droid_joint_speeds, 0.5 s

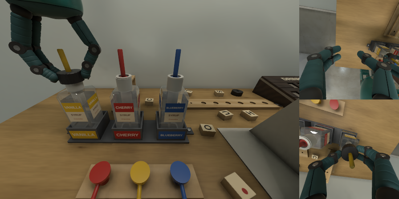R joints 126 18 -84 85 104 -78 -15, 392 157 166, -1 6 -100, -30 95 6, 33, tips 0 -25 145, 12 25 146, -12 25 146. L joints 111 98 -75 109 -72 95 -48, 440 367 258, 0 0 -100, 8 -100 0, 40, tips 0 29 145, 12 -28 147, -12 -28 146. Torso joints 420. Base. Head 0 30. Camera 191 0 217, 87 0 -50, 0 -100 0

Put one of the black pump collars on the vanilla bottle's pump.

[0.18, -0.02, -0.19, 0.05, 0.07, 0.14, 2.14, 0.86, 0.000, 0.000, 0.000, 0.000, 0.000, 0.000, 0.000, 0.000, 0.000, 0.00, 0.00, 0.00, 0.00, 0.00, 0.00, 0.00, 0.68, 0.000, 0.000, 0.000, 0.000, 0.000, 0.000, 0.000, 0.000, 0.000, 0.000, 0.000, 0.000, 0.000, 0.00, 0.00]
